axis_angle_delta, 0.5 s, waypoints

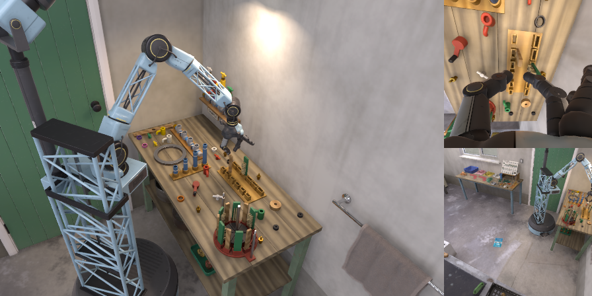R 565 -406 217, 6 -3 -100, 84 -54 7, 21, tips 0 -23 176, 30 124 157, 0 21 178, -30 122 159. Base. Camera -801 -874 1291, 75 29 -59, 39 -92 5

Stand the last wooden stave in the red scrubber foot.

position: 1.4 0.5 -2.4; gripper: 2.1; thumb: 0.0 0.0 0.0; index: 0.0 0.0 0.0; middle: 0.0 0.0 0.0; ring: 0.0 0.3 -0.3
base: 0.0 0.0 0.0
